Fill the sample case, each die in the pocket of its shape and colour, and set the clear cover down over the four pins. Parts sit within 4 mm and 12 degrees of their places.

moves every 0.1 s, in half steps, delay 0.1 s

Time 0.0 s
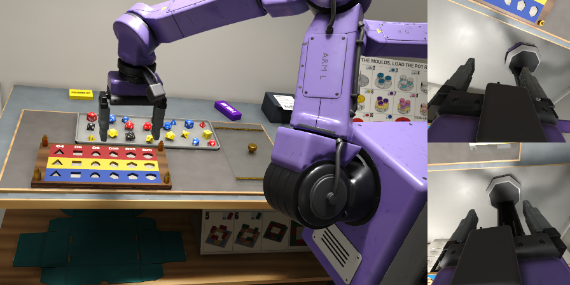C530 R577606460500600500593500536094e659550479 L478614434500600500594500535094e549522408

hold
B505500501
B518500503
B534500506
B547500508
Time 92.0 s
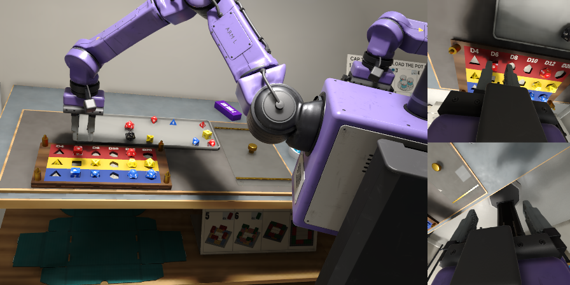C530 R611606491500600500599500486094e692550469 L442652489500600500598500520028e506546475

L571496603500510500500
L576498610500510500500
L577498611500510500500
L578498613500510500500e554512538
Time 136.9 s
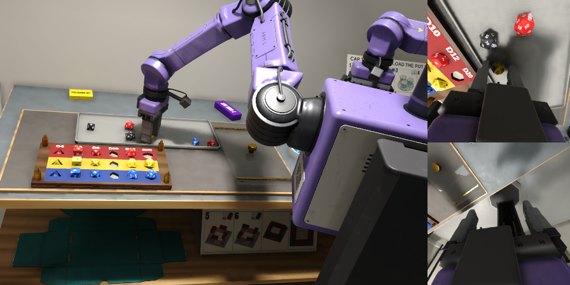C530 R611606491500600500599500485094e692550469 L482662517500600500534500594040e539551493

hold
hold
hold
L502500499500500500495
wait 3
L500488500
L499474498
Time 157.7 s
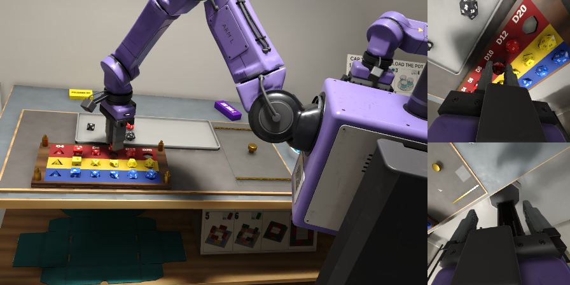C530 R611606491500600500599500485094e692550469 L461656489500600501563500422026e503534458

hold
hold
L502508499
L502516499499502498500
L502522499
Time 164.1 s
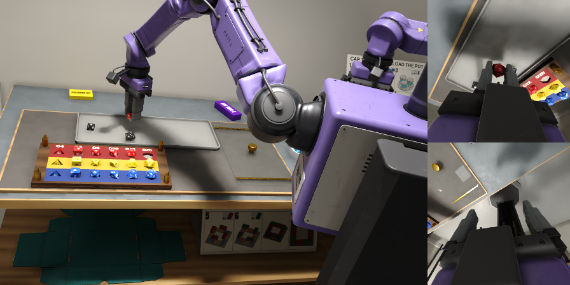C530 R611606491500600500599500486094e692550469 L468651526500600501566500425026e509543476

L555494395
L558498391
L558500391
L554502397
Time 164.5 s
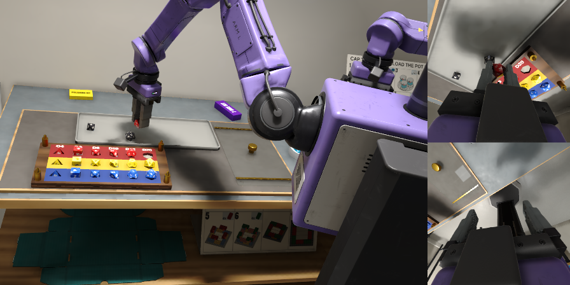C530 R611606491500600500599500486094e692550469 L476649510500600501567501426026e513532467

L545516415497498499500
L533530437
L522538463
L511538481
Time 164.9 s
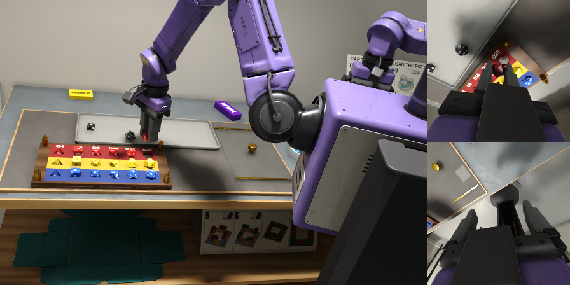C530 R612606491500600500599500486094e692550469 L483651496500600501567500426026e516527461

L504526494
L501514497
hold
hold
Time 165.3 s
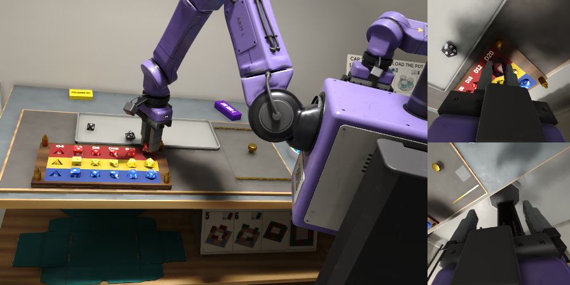C530 R611606491500600500599500486094e692550469 L484656494500600500567500426026e514529463

hold
hold
L500510500
L501518502
L501522502
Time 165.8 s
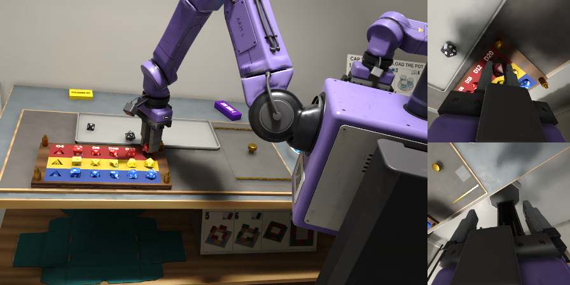C530 R611606491500600500599500486094e692550469 L484656494500600500567500426026e514529463

L501520502
L500518500
L500514500
L500512500
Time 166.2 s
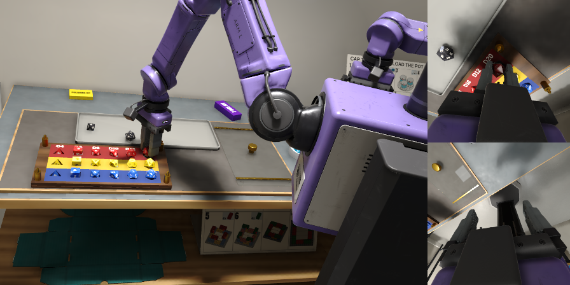C530 R611606491500600500599500486094e692550469 L484660494500600500567500426026e512531465

L500508500
L500506500
hold
hold
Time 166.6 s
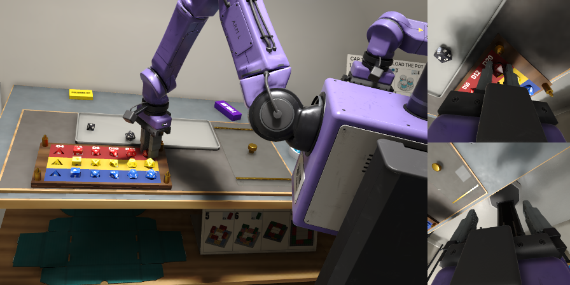C530 R611606491500600500599500486094e692550469 L484661494500600500567500426026e511532466

hold
L502500499500498500510
L502500499500498500507
hold
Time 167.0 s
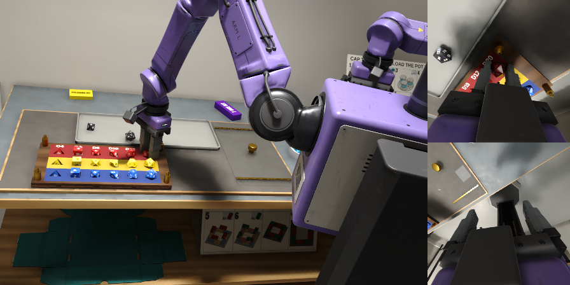C530 R611606491500600500599500486094e692550469 L484661494500600500568500426035e511532466

hold
L500498500
L500488500
L500474500
L505454502500502500500e529472481
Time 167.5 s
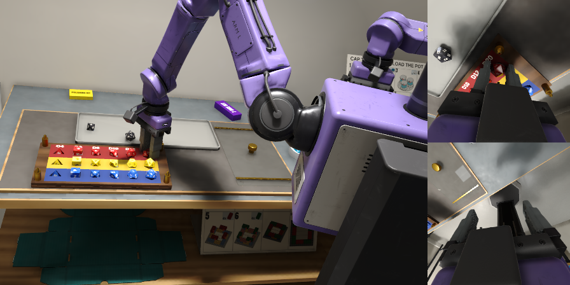C530 R611606491500600500599500486094e692550469 L485661494500600500568500427033e512532466

L516440505500506500500e542464477
L541446515500512500500
L570460528500518500518
L602480543500520500500
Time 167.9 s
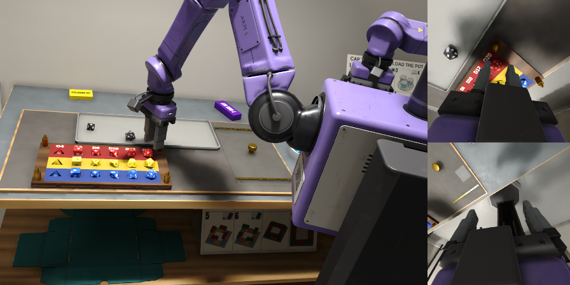C530 R611606491500600500599500486094e692550469 L488653495500600500565500424033e517527462

L624492553500524500500
L637498557500524500500
L645500558500526500500
L645498558502524499500
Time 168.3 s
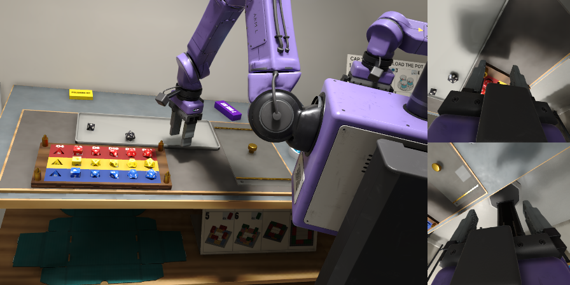C530 R611606491500600500599500485094e692550469 L507651503500600500555500417051e527524465

L646500557501524497500
L645500560501524497500e579508525
L645500560499526498500
L646500562499526498500
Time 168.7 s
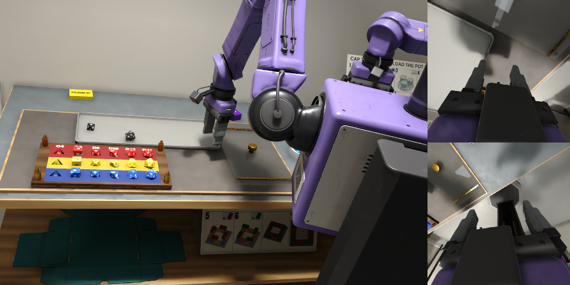C530 R611606491500600500599500485094e692550469 L529651513500600500544500410051e540525469

L647500559499526498500
L642500557502524499500
L630502552502524499500
L604506543502522499500
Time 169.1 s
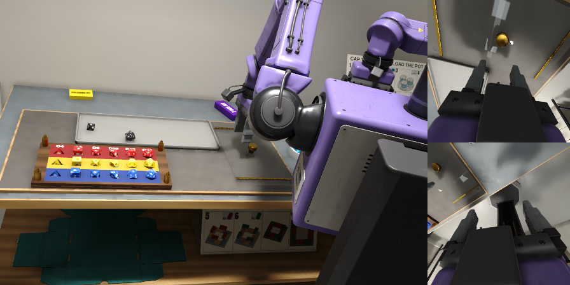C530 R612606491500600500599500485094e692550469 L552651522499600500531500405051e553527472

L573510531501518497500
L543510519
hold
hold
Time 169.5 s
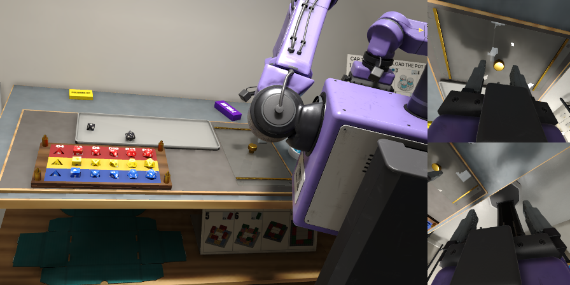C530 R612606491500600500599500486094e692550469 L563652527500600500522500402051e559531475

hold
hold
L490508494
L479522490
L476542487
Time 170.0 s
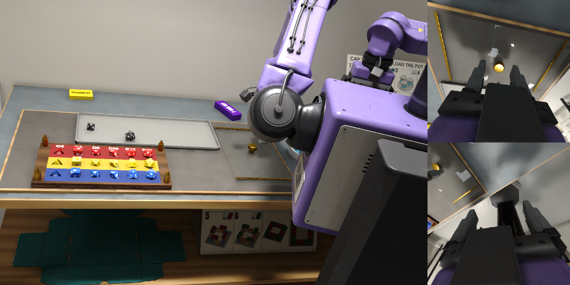C530 R612606491500600500599500486094e692550469 L564652527500600500522500402051e559531475

L479556488
L488556493
L494546496
L499528498
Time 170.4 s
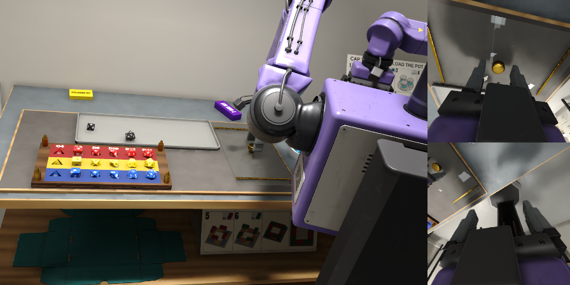C530 R611606491500600500599500486094e692550469 L560660525501600500522500402051e557534479

hold
hold
hold
L500500500500500500462
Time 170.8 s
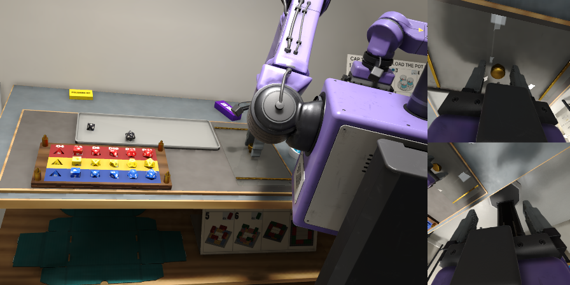C530 R611606491500600500599500485094e692550469 L560663525500600500522500402051e557536481

hold
hold
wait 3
L500488500
L500474500
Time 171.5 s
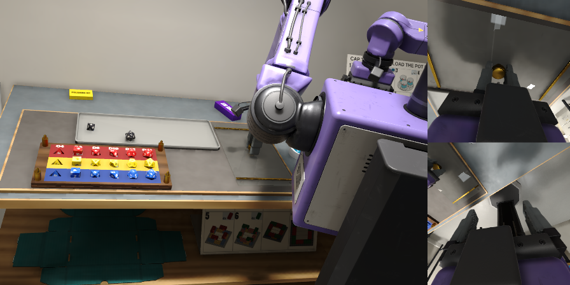C530 R611606491500600500599500486094e692550469 L560663525500600500522500402027e557536481

L500450500
L499428498e505458455
L496410496500496500500
L486402494500490500500
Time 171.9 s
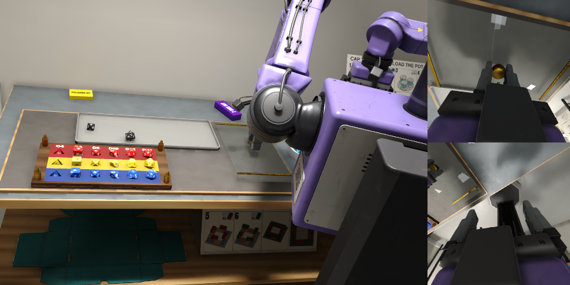C530 R611606492500600500599500486094e692550469 L560658525501600500522500402027e557533478

L465404484500478500500
L442412473500468500500
L418432460500460500500
L403452452500456500500
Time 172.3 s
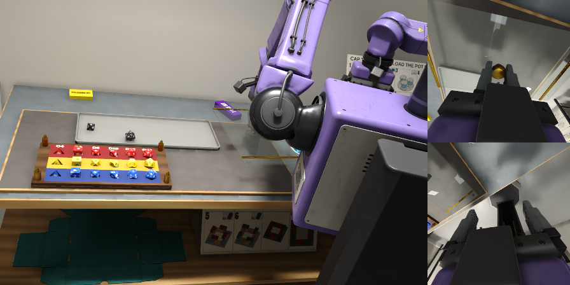C530 R612606492500600500599500486094e692550469 L556643523500600500531500405027e556524468

L393474446500454500500
L388488446500454500500
L386496445498452501500
L386498445498452501500e470492484
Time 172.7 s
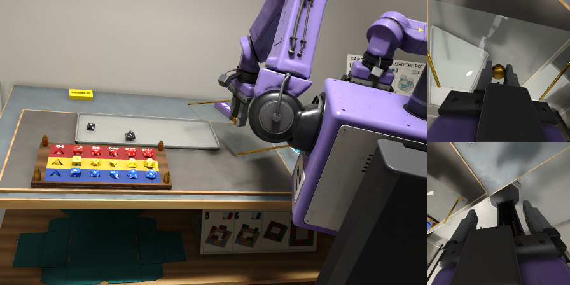C530 R611606491500600500599500486094e692550469 L540637515501600501553500415027e550519460

L386498445498452501500e471494486
L386498445501454502500e468496489
L386498445501454502500e466498490
L386500445501452502500
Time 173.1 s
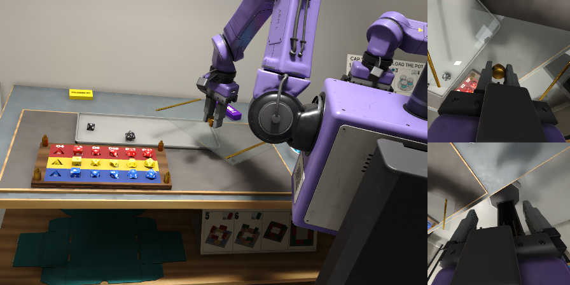C530 R611606491500600500599500486094e692550469 L522637507501600500573500432027e544518457

L386500445498452501500
L386500445498452501500
L385498443498452501500
L385498443501452502500e466510512
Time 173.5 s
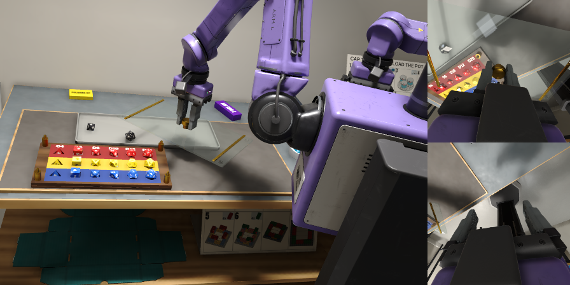C530 R611606491500600500599500486094e692550469 L504637498501600500588499453027e538518456

L383498444501454502500e466512517
L383498444499454503500e470518526
L384498446499454503500e465522528
L384498446499452503500e459524525
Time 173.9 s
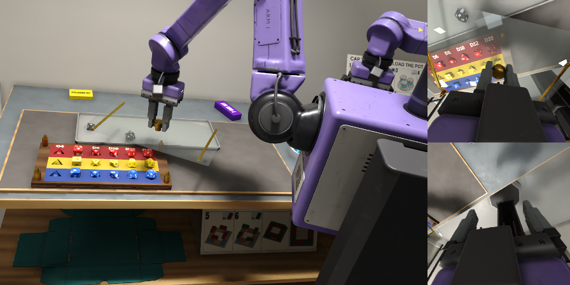C530 R611606491500600500599500486094e692550469 L486638490501600501597499477027e531520458

L386496445499452503500e449524519
L390498445499454503500e444524512
L405502453499456503500e447524510
L426510463501462502500e453526510
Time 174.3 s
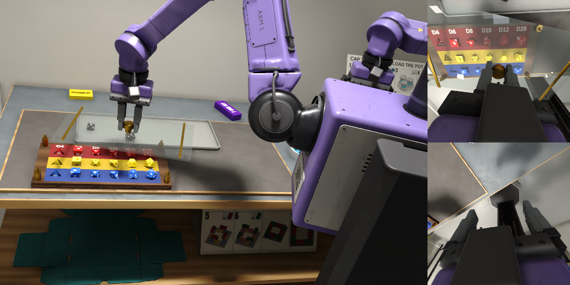C530 R611606491500600500599500485094e692550469 L468638481501600501600499503027e524523461

L453530477500472500500e457528512
L475548486
L490552494498492501500
L496546497
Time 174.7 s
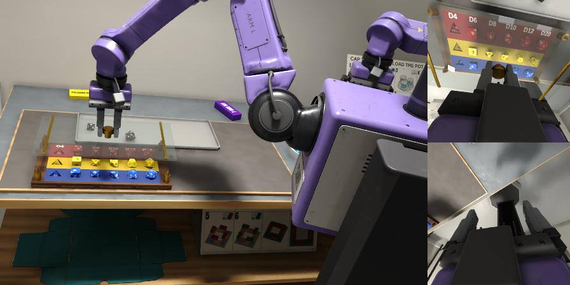C530 R611606491500600500599500486094e692550469 L459642477500600501598499520027e516527463

L499528498
hold
L502502499
hold
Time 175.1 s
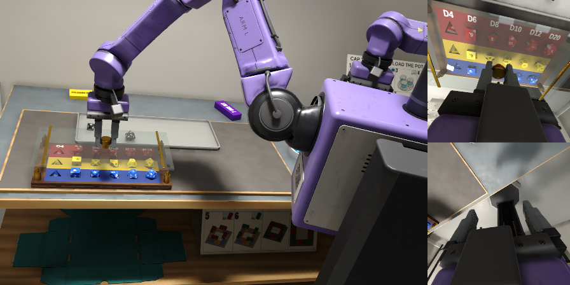C530 R611606491500600500599500486094e692550469 L458648476500600500598500522027e513530464

hold
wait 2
L502500499
L502506499
L503510501
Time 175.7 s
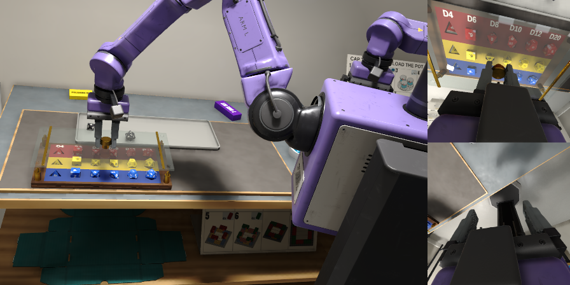C530 R611606491500600500599500486094e692550469 L458648477500600500598500522027e513530464

L501512502
L500512500
L500512500
L502512499
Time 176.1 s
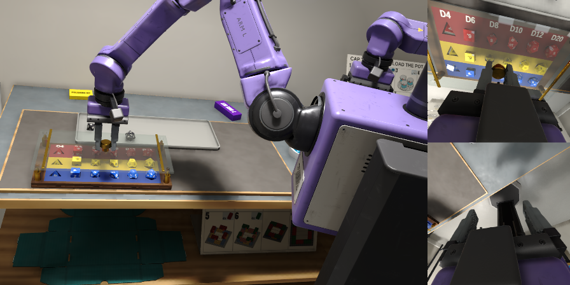C530 R611606491500600500599500486094e692550469 L458651477500600500598500522027e511532465

L502510499
L502508499
L502506499
L502506499
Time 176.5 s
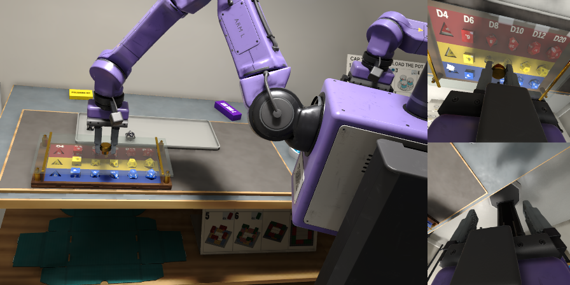C530 R611606491500600500599500486094e692550469 L458653477500600500598500522027e510533465

L502506499
hold
hold
hold
L502504499500500500523
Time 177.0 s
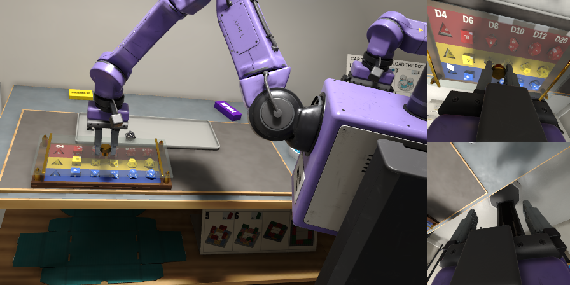C530 R611606491500600500599500485094e692550469 L458654477500600500598500522027e509533465

hold
L500502500
hold
L500498500
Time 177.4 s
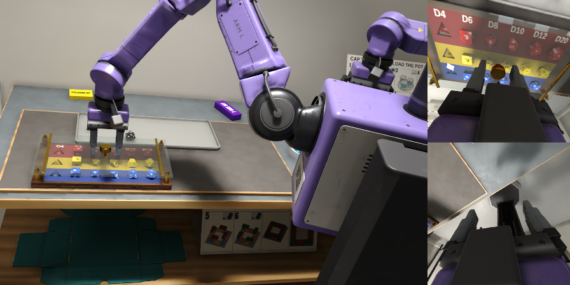C530 R611606491500600500599500486094e692550469 L458654477500600500598500522050e509533465

L500488500
L500472500
L500446500
L502424499
L502408499
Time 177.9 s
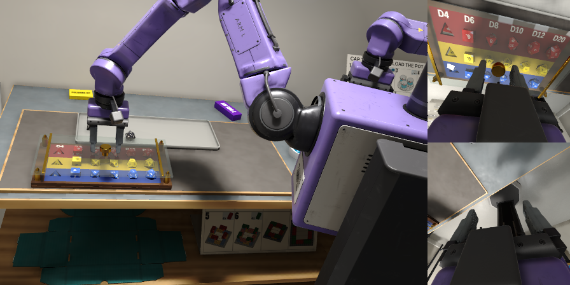C530 R611606491500600500599500486094e692550469 L458651477500600500598500522050e511532465

L502406499
L500422500
L499444498
hold
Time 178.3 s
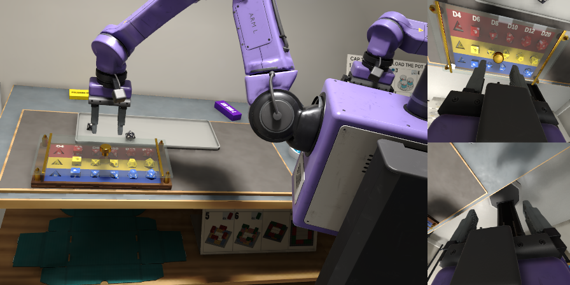C530 R612606491500600500599500485094e692550469 L458637477499600500598501522050e519526461

L500486500
hold
L500498500
hold
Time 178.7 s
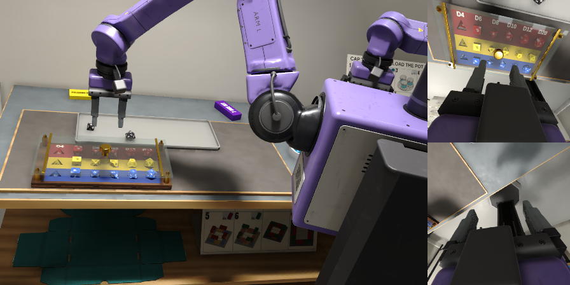C530 R611606491500600500599500486094e692550469 L458633477500600500598500522050e521524460

hold
hold
hold
hold
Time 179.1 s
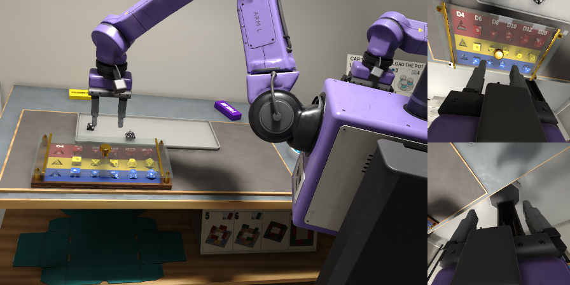C530 R611606491500600500599500486094e692550469 L458633476500600500598500522050e521524460

hold
hold
hold
hold
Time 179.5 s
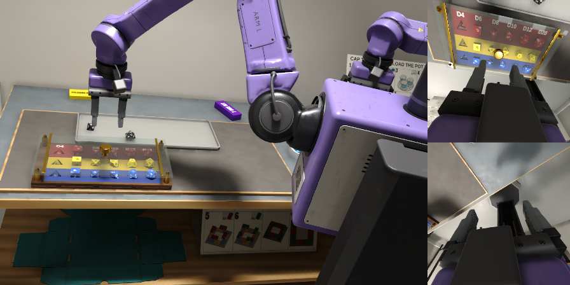C530 R611606491500600500599500486094e692550469 L458633476500600500598500522050e521524460

done
